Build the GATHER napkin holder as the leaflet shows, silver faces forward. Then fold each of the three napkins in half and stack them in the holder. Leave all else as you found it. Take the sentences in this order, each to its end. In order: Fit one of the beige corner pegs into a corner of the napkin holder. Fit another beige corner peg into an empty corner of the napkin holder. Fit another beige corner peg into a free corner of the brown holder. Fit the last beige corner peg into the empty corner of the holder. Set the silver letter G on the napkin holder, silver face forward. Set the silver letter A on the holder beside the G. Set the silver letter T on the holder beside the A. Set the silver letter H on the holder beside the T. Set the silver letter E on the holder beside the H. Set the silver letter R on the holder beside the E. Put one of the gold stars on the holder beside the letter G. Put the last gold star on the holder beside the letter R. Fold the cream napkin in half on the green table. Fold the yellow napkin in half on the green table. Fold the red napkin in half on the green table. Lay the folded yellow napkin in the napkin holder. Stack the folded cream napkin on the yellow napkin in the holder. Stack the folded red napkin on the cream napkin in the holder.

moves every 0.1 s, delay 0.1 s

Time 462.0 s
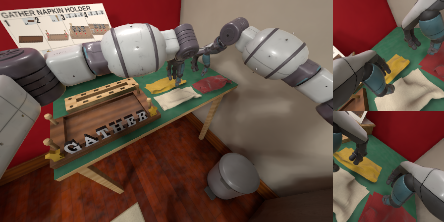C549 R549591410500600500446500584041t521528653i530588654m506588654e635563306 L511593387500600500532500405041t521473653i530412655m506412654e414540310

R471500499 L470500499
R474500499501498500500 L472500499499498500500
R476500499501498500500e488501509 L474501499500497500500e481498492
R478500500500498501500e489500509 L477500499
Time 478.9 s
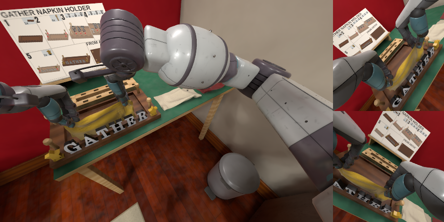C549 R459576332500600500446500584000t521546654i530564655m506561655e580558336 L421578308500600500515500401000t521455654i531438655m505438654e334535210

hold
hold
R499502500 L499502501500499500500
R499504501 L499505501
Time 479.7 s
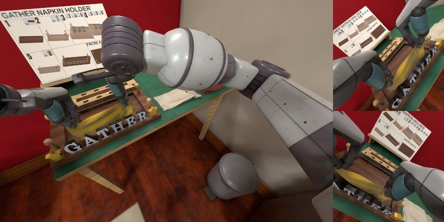C549 R458579334500600500446500584000t521546654i530564655m506561655e580559336 L420581309500600500517500401000t521455654i531438655m505438654e334536210

R494506509 L494507509500498500500
R494506510 L494507509500498500500
R494507510 L494508510500497500500
R493508510500499500500 L493508511500497500500
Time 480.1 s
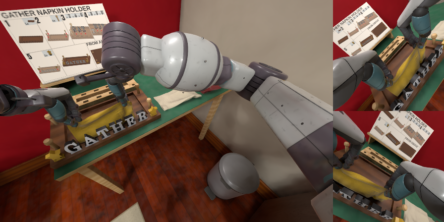C549 R456582337500600500446500584000t521546654i530564655m506561655e579560336 L418584313500600500520500402000t521455654i531438655m505438654e334538212

R493508512 L493508511500497500500
R492509512 L492508512501497500500
R492510512 L492509512501497500500
R492510512 L492510512500497500500
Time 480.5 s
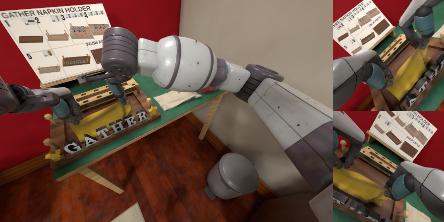C549 R453585342500600499445501584000t521546654i530564655m506561655e578562336 L415587317500600500524500403000t521455654i531438655m505438654e334539214

R492510512 L492510513500497500500
R492511512501499500500 L492510513501497500500
R492511512e497501501 L492511512501497500500
R492510512 L492511512500496500500
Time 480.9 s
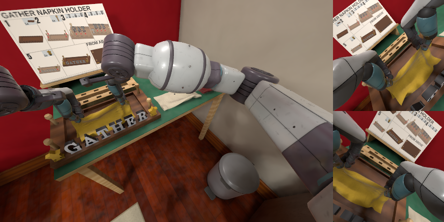C549 R449590347501600500444501583000t521546654i530564655m506561655e575564335 L412592323500600500529500404000t521455654i531438655m505438654e335541216

R492510513 L492511512500496500500
R493511512 L492510512500497501500e501502506
R493511511 L493511511500497501500e500501505
R493510510 L493510511501497500500
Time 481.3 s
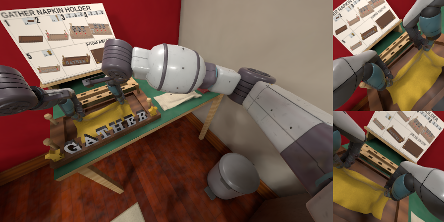C549 R446594352501600500444500583000t521546654i530564655m506561655e574565335 L408596328500600500533500406000t521455654i531438655m505438654e336543219

R493511510500499500500 L493510511500497500500
R494510510 L493510510500497500500
R494510510 L494510509500497500500
R495509509 L495510508
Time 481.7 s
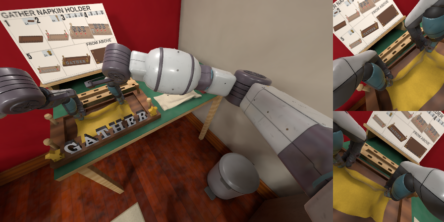C549 R443598357501600500444501583000t521546654i530564655m506561655e571567335 L405601332500600500538500407000t521455654i531438655m505438654e336544221

R495508508 L495508508501498500500
R495507507 L496507508501498500500
R495507506 L496506507500498500500
R496506505 L496506506500498500500
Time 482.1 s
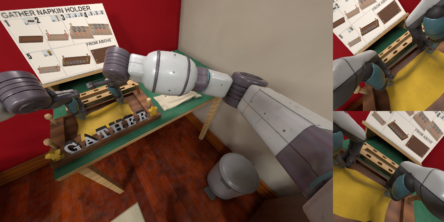C549 R442601360501600500444501583000t521546654i530564655m506561655e570568335 L404604335500600500540500408000t521455654i531438655m505438654e337546223

R497505504500499501500 L497505505
R498503504 L498504504500499500500
R499502503
L499501501
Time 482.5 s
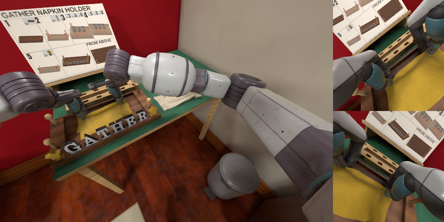C548 R440604362500600500443500582000t521546654i530564655m506561655e569570335 L402606337501600500542500409000t521455654i531438655m505438654e337547224

hold
hold
R501500499 L500500499
R501499498 L501500498
R502499497 L502500496
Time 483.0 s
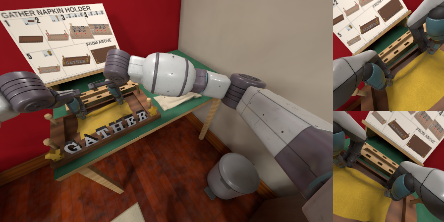C549 R440604362500600500443500582000t521546654i530564655m506561655e569570335 L402606337501600500542500409000t521455654i531438655m505438654e337547224

R503499496 L502500495
R504500495 L503500495
R503500494e503497501 L504500494
R503500494 L504500494e499497498
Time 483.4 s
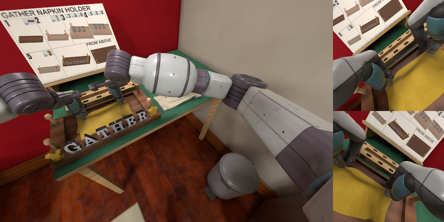C549 R441603360500600500443500582000t521546654i530564655m506561655e570570334 L403606336501600500542500409000t521454654i531438655m505438654e337547224

R504500495 L503500494
R504500495 L503500495
R503500495 L504500495
R502500496 L503500496
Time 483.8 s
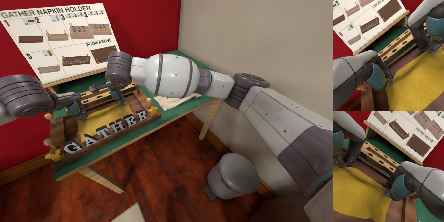C549 R443603358500600500443500582000t521546654i530564655m506561655e572569335 L404605333501600500542500409000t521454654i531438655m505438654e337546223

R502500498 L502500497
hold
hold
hold
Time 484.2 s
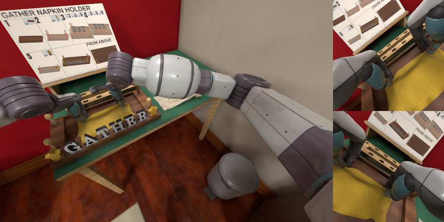C549 R443603357500600500443500582000t521546654i530564655m506561655e572569334 L406605332500600500542500409000t521455654i531438655m505438654e337546222

Rt501512496i500493497m500498498 Lt501489497i499506498m501501499
Rt501501498i500504500m500509500 Lt501499498i499495500m500492500
Rt500489499i500516500m500518500 L499500500t500511499i499484501m500481500
Rt500484500i500521501m500523501 Lt500515500i499479500m500484500
Rt500485501i500517500m500514500 Lt500514501i500483500m500486501
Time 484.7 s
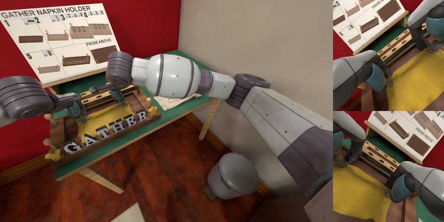C549 R443603357500600500443500582012t521542653i530574655m506574654e572569334 L405605332500600500542500409013t521460653i530427655m505425654e337546222

Ri500507500m500507500 Lm500493500
Ri500501499 Lt500502500
hold
hold
hold
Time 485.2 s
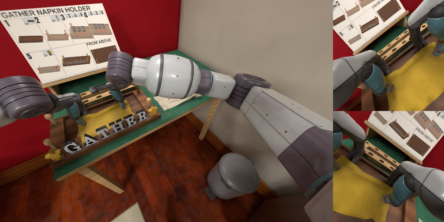C549 R443603357500600500443500582034t521530653i530585655m506585655e572569334 L405605332501600500542500409034t521469653i530415655m505415654e337546222

hold
L500500501
R499499501
L500499501
L499499501
R500500501
hold
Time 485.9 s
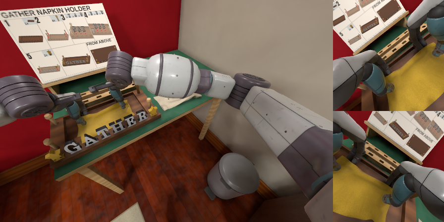C549 R443603357500600500443500582034t521530653i530585654m506585655e572569334 L405605332501600500542500409034t521469653i530415655m505415654e337546223

R499499501 L500500501
R499498501 L500498501
R500496500 L500496500
R500493500 L500493500
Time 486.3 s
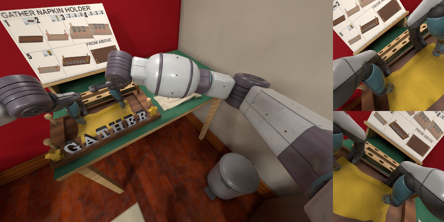C549 R443603357500600500443500582034t521530653i530585654m506585655e572569334 L405605333501600500542500409034t521469653i530415655m505415654e337546223

R500489500 L500489500
R500486500 L500485500
R500484500 L500483500
R500483500 L500483500
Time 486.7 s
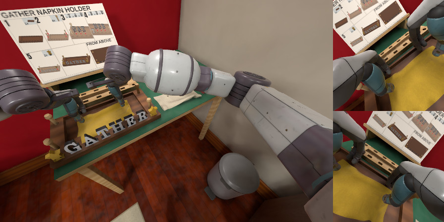C549 R443599357500600500443500582034t521530653i530585654m506585655e571567335 L405601333501600500542500409034t521469653i530415655m505415654e337545223

R500484500 L500485500
R500487500 L500488500
R500491500 L500491500e500494501
R500495500 L500494500
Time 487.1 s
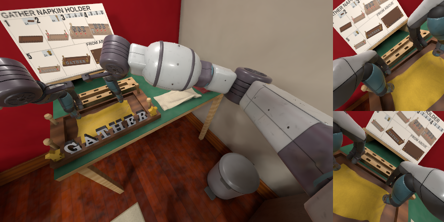C549 R443592357500600500443500582034t521530653i530585654m506585655e571565336 L405594333501600500542500409034t521469653i530415655m505415654e336543223

R500498500
hold
hold
L501502497
L503504494
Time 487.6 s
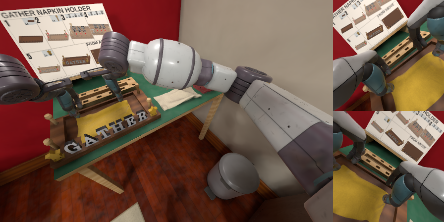C549 R443591357500600500443500582034t521530653i530585654m506585655e570564336 L405593333501600500542500409034t521469653i530415655m505415654e336542223

L504505491499500500500
L506506488498500500500
L507507486498500499500
L507509486498500499500
